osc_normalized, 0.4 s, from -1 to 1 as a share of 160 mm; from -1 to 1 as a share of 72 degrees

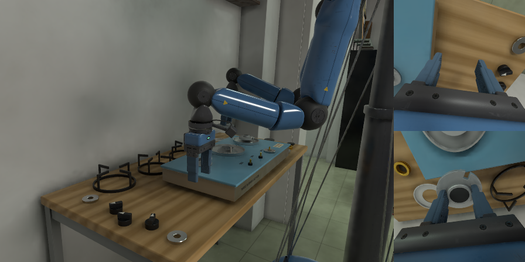R 488 -191 150, 14 -3 -99, 21 98 0, 45. L 402 395 106, 0 -1 -100, 14 99 -1, 64. Base. Camera 142 1095 394, 35 -91 -22, -93 -36 2

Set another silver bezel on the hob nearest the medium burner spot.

[-0.164, 0.699, 0.048, -0.001, 0.003, -0.079, 0.26, -0.040, 0.687, -0.240, -0.001, -0.002, -0.037, -0.37, 0.000, 0.000, 0.000]
